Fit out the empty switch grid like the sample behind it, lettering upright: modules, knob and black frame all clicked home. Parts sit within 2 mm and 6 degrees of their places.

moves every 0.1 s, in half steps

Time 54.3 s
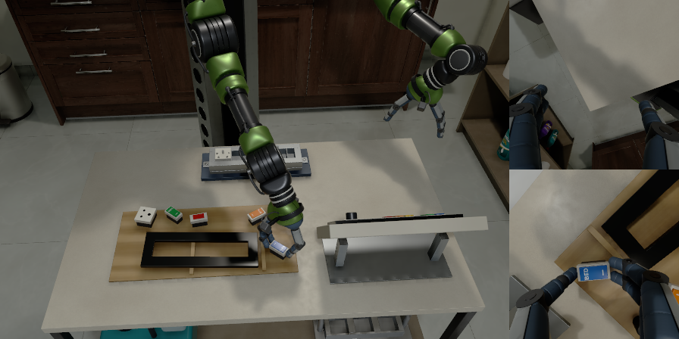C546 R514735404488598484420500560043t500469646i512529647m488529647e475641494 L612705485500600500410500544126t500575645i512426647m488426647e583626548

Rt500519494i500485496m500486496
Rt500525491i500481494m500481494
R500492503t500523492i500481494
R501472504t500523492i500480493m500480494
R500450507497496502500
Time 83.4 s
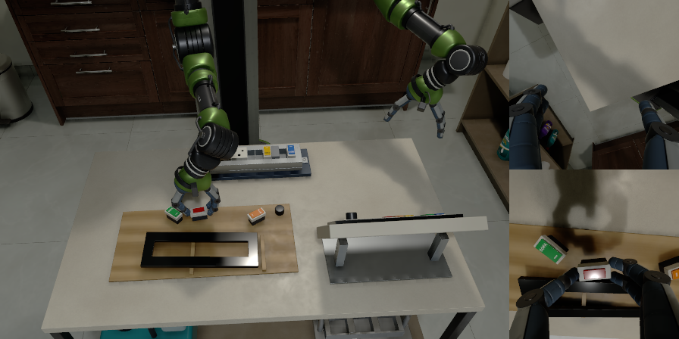C546 R462727429501600496597500523040t500472645i512529646m488529646e459658517 L612705484500600500410500544126t500575645i512426647m488426647e583626548

R543410575460458492500
R561430604451440494500
R575456623458424501500
R580474627471414508500
R581488624491406514500
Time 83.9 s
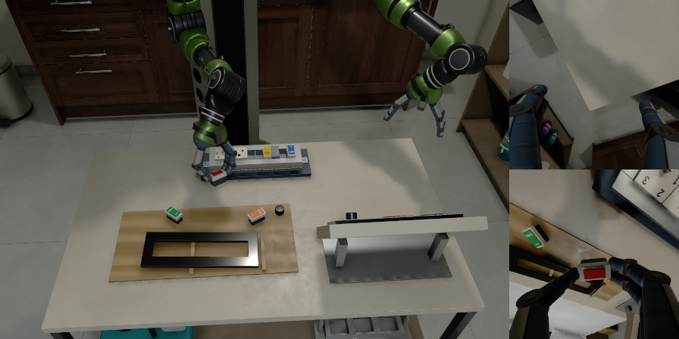C546 R476715452510595472575511565040t500472645i512529646m488529646e449664555 L612705485500600500410500544126t500575645i512426647m488426647e583626548

R580496620504402519500
R578498614518404521500
R576500608529408523500
R569504598532416524500
R561508587528428522500
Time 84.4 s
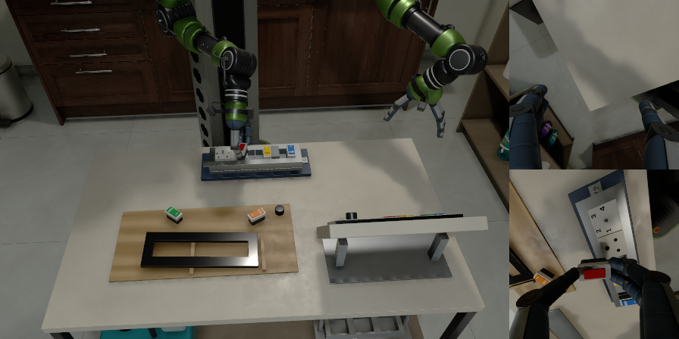C546 R491715476506600494516505599040t500472645i512529646m488529646e440662566 L612705485500600500410500544126t500575645i512426647m488426647e583626547

R544514564519448516500
R530518545511466509500
R515520524
R507518512503492500500
R501512504
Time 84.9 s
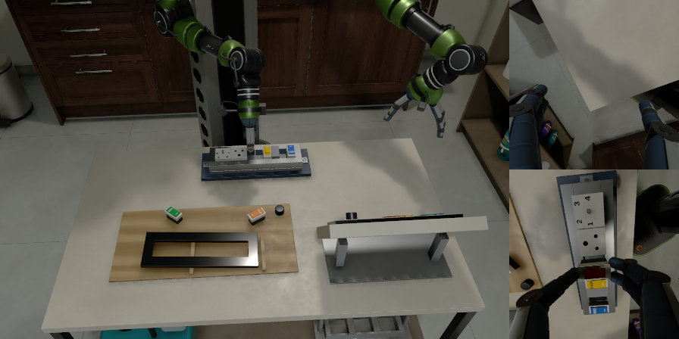C546 R496719483500600501496499600040t500472645i512529646m488529646e438662565 L612705485500600500410500544126t500575645i512426647m488426647e583626547

R500508503
hold
hold
R498500501
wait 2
R500510500501502502500
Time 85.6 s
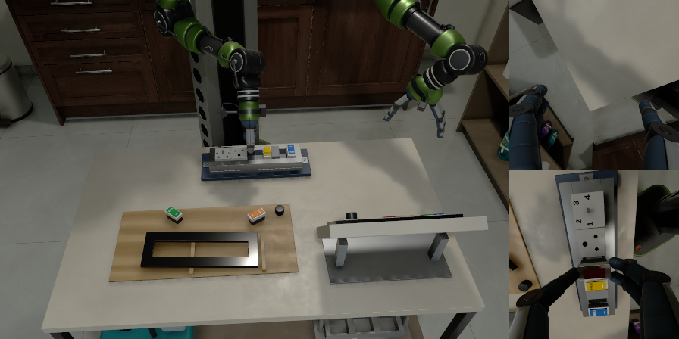C546 R496720483500600501496499600040t500472645i512529646m488529646e438662565 L612705485500600500410500544126t500575645i512426647m488426647e583626547

R502520499501504504500
R502528499
R500528500
R498528501501500502500
R500524503
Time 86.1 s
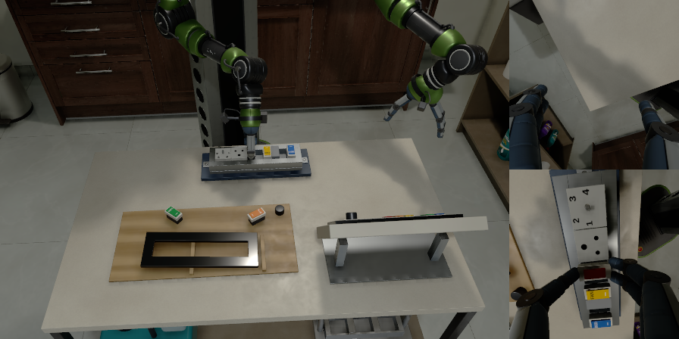C546 R496725483498600502497498600040t500472644i512529646m488529646e439663564 L612705485500600500410500544126t500575645i512426647m488426647e583626547

R498518501
hold
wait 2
R498500501t500516496i500485496m500485496
Rt500506499i500495499m500495499
R498498501t500499500i500501500m500501500
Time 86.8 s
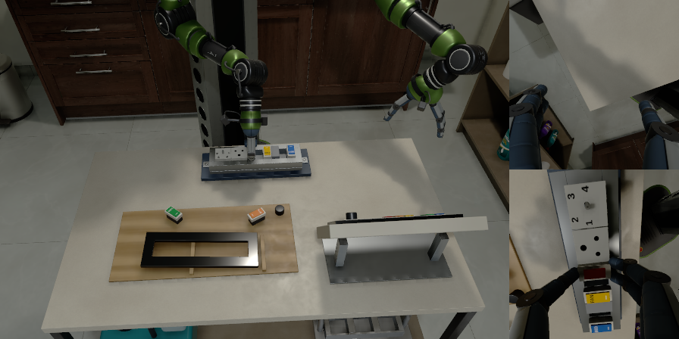C546 R496727483498600502497498600040t500472645i512529646m488529646e439663563 L612705485500600500410500544126t500575645i512426647m488426647e583626547

R498496501t500498500i500502500m500502500
R498486501t500497500i500503500m500503500
R500474503t500496500i500504500m500504500
R499460508507500500500t500494500i500505500m500505500
R499456518514500499500
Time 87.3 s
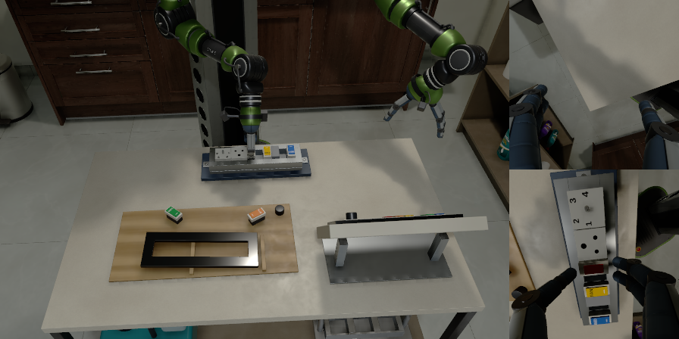C546 R496722483498600504497496600053t500465645i512535646m488535647e439663564 L612705485500600500410500544126t500575645i512426647m488426647e583626547

R498464538520500500500t500496501
R497482554523500501500
R498498551518500501500
R498508534513500501500
R497514517
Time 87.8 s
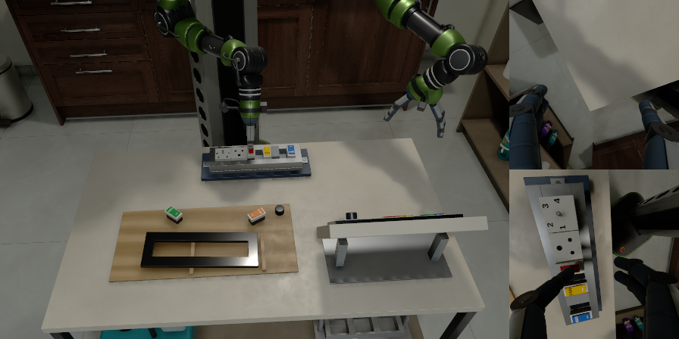C546 R496719492497599516497484599057t500462646i512536646m488536646e438662564 L612705485500600500410500544126t500575645i512426647m488426647e583626547

R499520506
R498524501
R498526501
R495534504
R494538505t500496501
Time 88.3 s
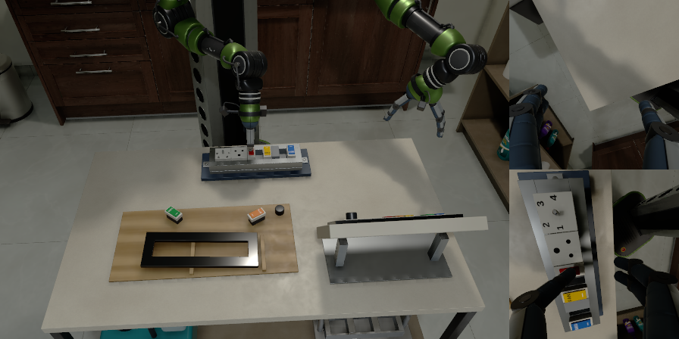C546 R495723492497599516498484599053t500466644i512536646m488536646e438662564 L612705485500600500410500544126t500575645i512426647m488426647e583626547

Rt500496501
R496530508t500493502
hold
Rt500491503
Rt500489503
R496524508t500485503i500503500m500503500
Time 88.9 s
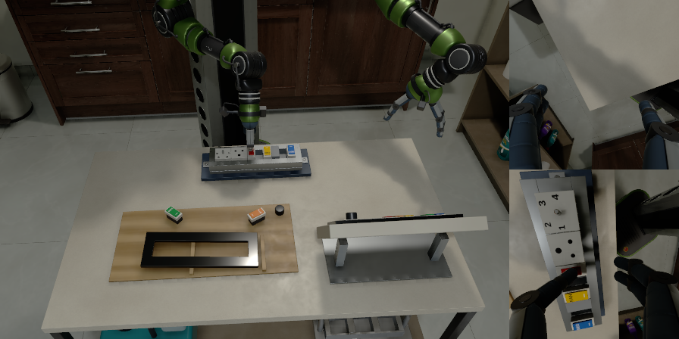C546 R495724492498599513498487599052t500468644i512536646m488536646e438662565 L612705485500600500410500544126t500575645i512426647m488426647e584625547

R499504508t500482503i500504500m500504500
R499484506510500500500t500481503
R491470494505510496500t500481502
R480462480500524493500t500485500
R459464461489552485500t500502499
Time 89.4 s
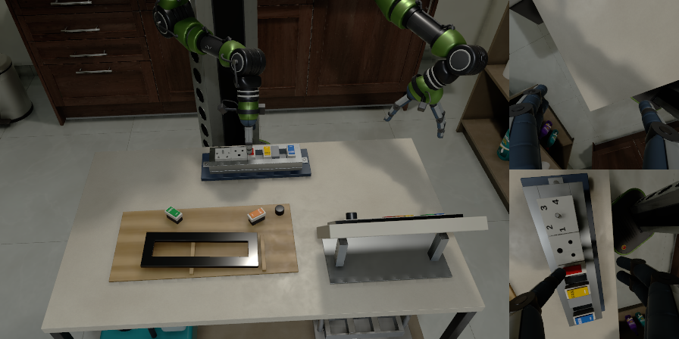C546 R495720491500599515503485599075t500448647i512540646m488540646e438662565 L612706484500600500410500544126t500575645i512426647m488426647e583626547

R440474445480576480500t500509499
R427486434472592478500t500510499
R425496431466598478500
R428500429465602479500
R428504429466604480500
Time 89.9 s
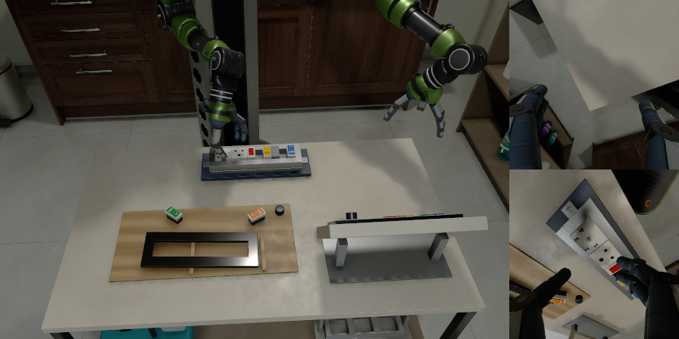C546 R481717476519598490561496579065t500458645i512540646m488540646e439661572 L612705485500600500410500544126t500575645i512426647m488426647e583626547

R427504424471606481500
R424504419477608482500
R419502413483608480500
R414502406489608478500
R406504398502606479500
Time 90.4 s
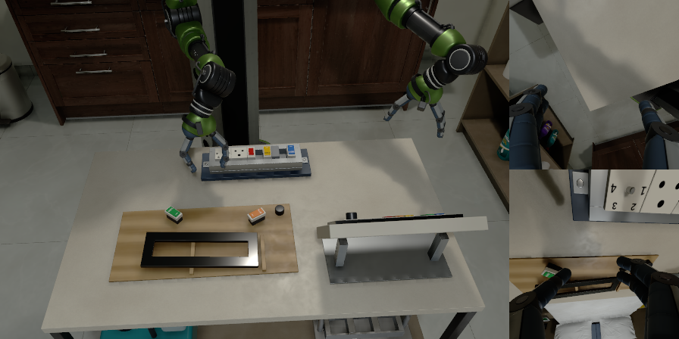C546 R465717457513591461599491512065t500458645i512540646m488540646e446663563 L612705485500600500410500544126t500575645i512426647m488426647e583626547

R400508390517602480500
R404518389533592491500
R414526399541580502500
R439532426540558511500
R461534457531538512500
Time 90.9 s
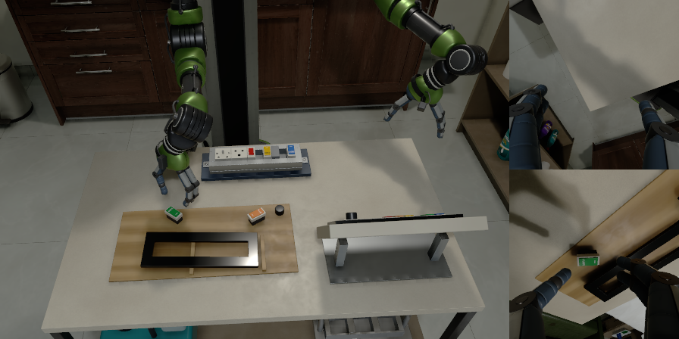C546 R446722435495597477584492446065t500458645i512540646m488540646e454660524 L612705484500600500410500544126t500575645i512426647m488426647e583626548

R484530485520518507500
R494522499
R500514503
R500508503
R501504502
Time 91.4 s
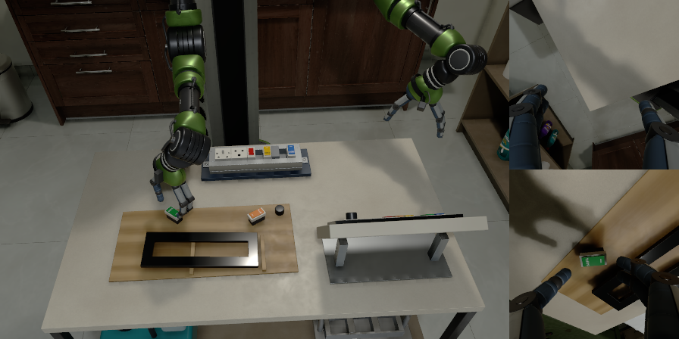C546 R444728433490599487580500439065t500458645i512540646m488540646e454657514 L612705485500600500410500544126t500575645i512426647m488426647e583626548

hold
hold
hold
R500498503
hold
hold
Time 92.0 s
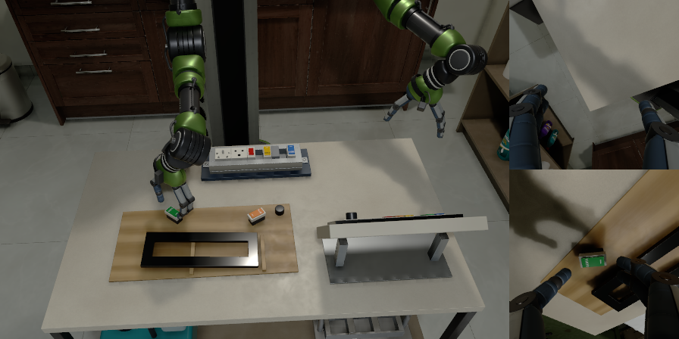C546 R444728432490599487580500440065t500458645i512540646m488540646e454657514 L612705484500600500410500544126t500575645i512426647m488426647e583626548

R501516504500500503500t500505500i500495500m500495500
R499530506
R502538506t500505500i500495500m500495500
R501532504498498501500t500505500i500495500m500495500
R501522504t500505500i500495500m500495500
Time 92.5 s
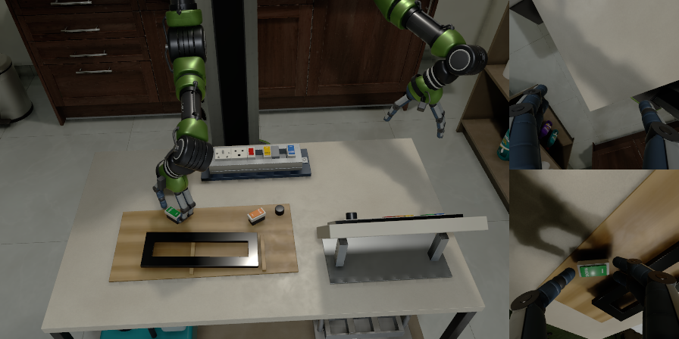C546 R444734433489598486580501440052t500465645i512534646m488534647e455656513 L612705484500600500410500544126t500575645i512426647m488426647e583626548

R500512503t500505500i500495500m500495500
Rt500505500i500495500m500495500
Rt500505500i500495500m500495500
Rt500501500i500495500m500495500
Rt500504499i500497499m500497499
Rt500514496i500490497m500490497
Rt500523492i500484495m500484495
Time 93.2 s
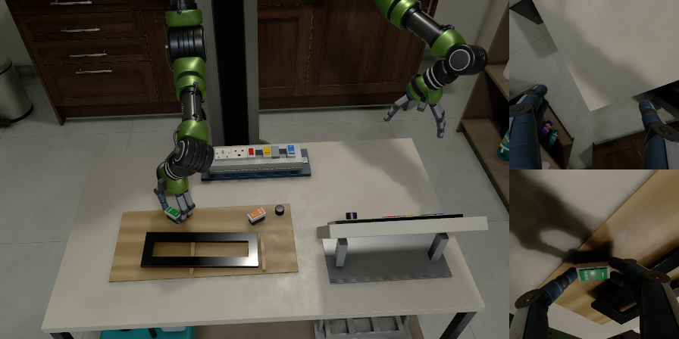C546 R444735433489598486580500440042t500470645i512528646m488528646e455656513 L612705484500600500410500544126t500575645i512426647m488426647e583626548

Rt500524492i500483495m500483495
Ri500482495m500482495
hold
hold
R501496504
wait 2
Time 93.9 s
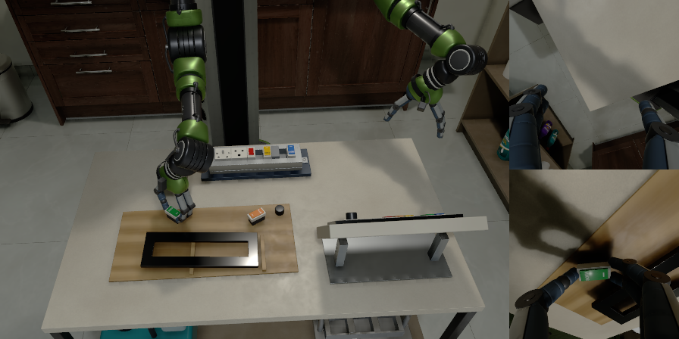C546 R444735433489598486580500440040t500471644i512528646m488528646e455656514 L612705484500600500410500544126t500575645i512426647m488426647e583626548

hold
R500476503
R502452503497498500500
R518422514485488493500
R537406530470476490500
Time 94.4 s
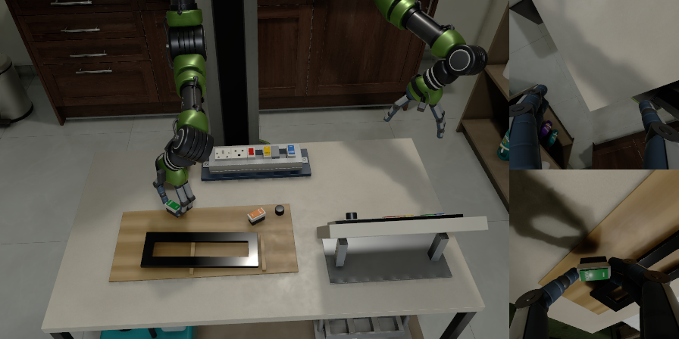C546 R445727434491598481582496443040t500471644i512528646m488528646e455658517 L612705484500600500410500544126t500575645i512426647m488426647e583626548

R566414553460454489500
R595432572454434494500
R617458586455416506500
R628478590459408518500
R629490589467404526500
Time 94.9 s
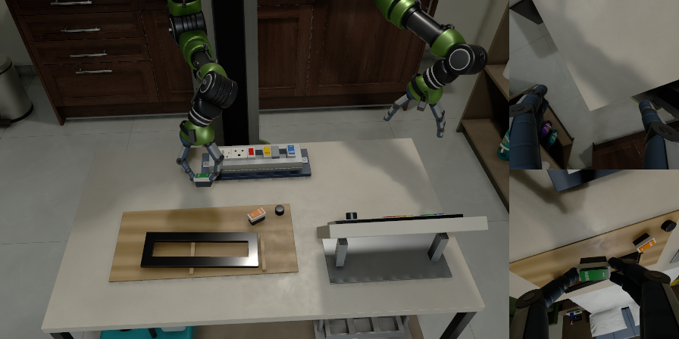C546 R467715449509588453599488496040t500471644i512528646m488528646e450664553 L612705485500600500410500544126t500575645i512426647m488426647e583626548

R628496585476400532500
R622498579488398531500
R617498576495396531500
R609498571507396527500
R606498567518396524500
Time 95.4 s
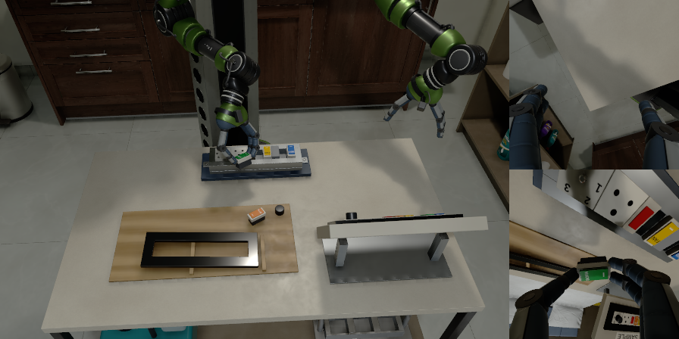C546 R493714466523589460575509566040t500471644i512528646m488528646e438662566 L612705485500600500410500544126t500575645i512426647m488426647e583626547

R603498563526396523500
R604498561531396522500
R601500560529402523500
R600504559524412522500
R581512550516432518500
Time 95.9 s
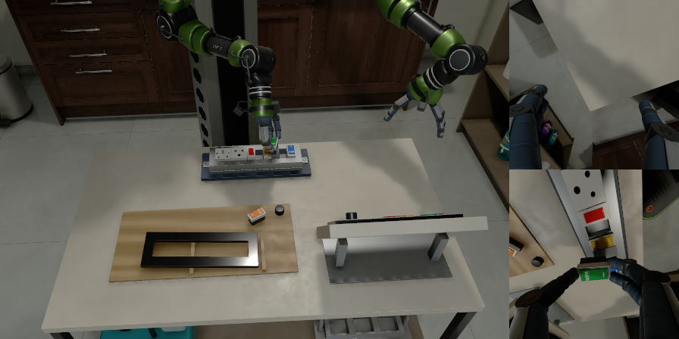C546 R514715480521598496513501599040t500471644i512528646m488528646e441663560 L612705485500600500410500544126t500575645i512426647m488426647e583626547

R560516538508452511500
R532518524504474505500
R514518512503488500500
R504514505
R501510502
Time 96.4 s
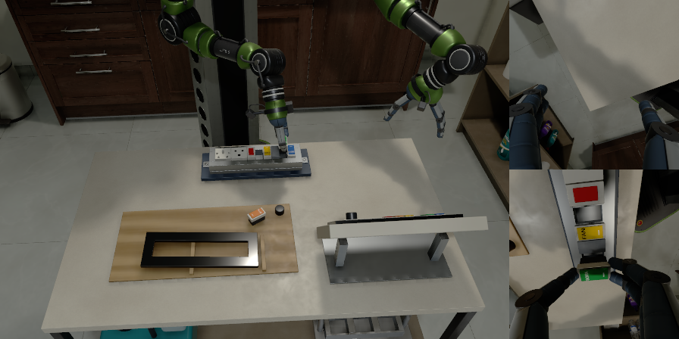C546 R520719484518598503496498600040t500471644i512528646m488528646e443664557 L612705485500600500410500544126t500575645i512426647m488426647e583626548

R500506500
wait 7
R498500501
hold
hold
hold
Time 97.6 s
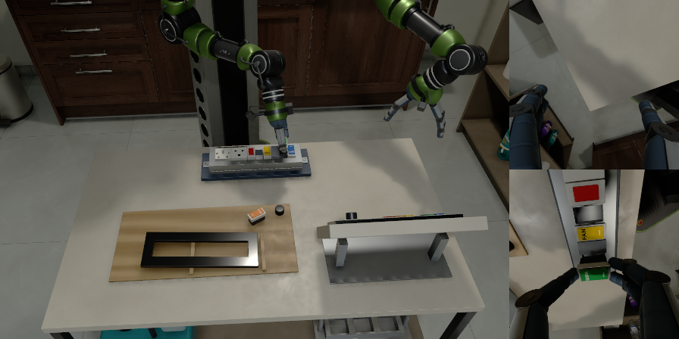C546 R520720484518598503496498600040t500471644i512528646m488528646e443664557 L612705485500600500410500544126t500575645i512426647m488426647e583626548

R497508502498500501500
R497520502498498501500
R497528502
R497528502
R498526501
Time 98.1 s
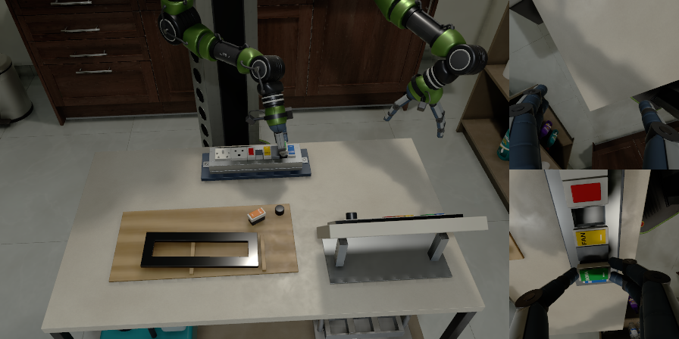C546 R519724484518598502496499600040t500471644i512528646m488528646e443664557 L612705485500600500410500544126t500575645i512426647m488426647e583626548

R498526501
hold
hold
hold
Rt500521494i500481495m500481494
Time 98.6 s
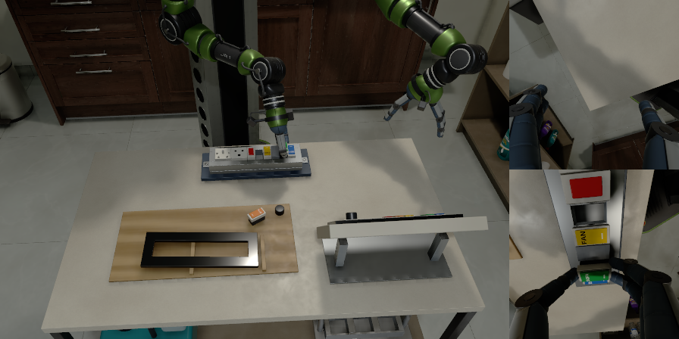C546 R520725484518598502496499600040t500472644i512529646m488529646e444664557 L612705485500600500410500544126t500575645i512426647m488426647e583625547

R492516503t500522493i500481496m500481495
hold
hold
R494514502
R495512504
hold
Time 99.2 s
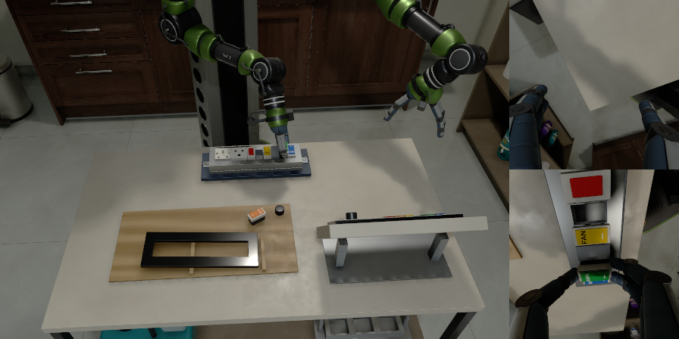C546 R520725484518598502496499600040t500472644i512529646m488529646e444664557 L612705485500600500410500544126t500575645i512426647m488426647e583626547

R495514504
hold
R492514503
hold
hold
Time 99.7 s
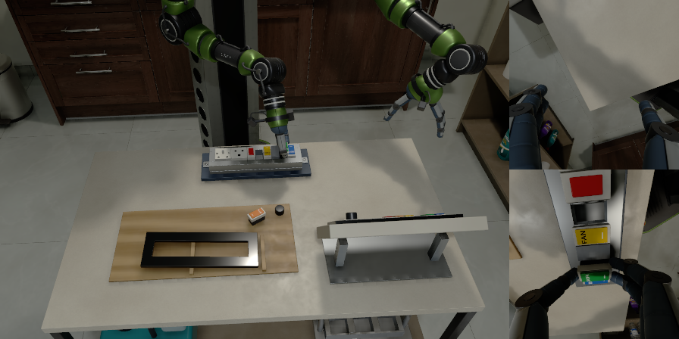C546 R520725484518598502496499600040t500472644i512529646m488529646e444664556 L612705485500600500410500544126t500575645i512426647m488426647e583626547

R494506502
R497498502500500500500
R498492501
R500488503
R501486502
